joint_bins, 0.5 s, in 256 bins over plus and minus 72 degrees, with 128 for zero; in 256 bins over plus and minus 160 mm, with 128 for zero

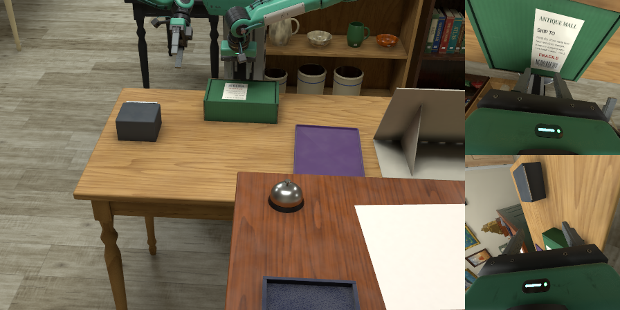R joints 106 41 -122 139 -156 79 21, 529 -146 150, 82 7 -57, -57 -4 -82, 80. L joints 101 24 -108 94 113 -81 69, 547 68 117, -25 -2 -97, 8 -100 0, 49. Torso joints 563. Base. Camera 2154 299 954, -80 -13 -58, -16 99 0

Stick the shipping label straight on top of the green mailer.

128 128 128 128 128 128 128 186 137 146 130 147 131 122 130 191 128 128 128 128
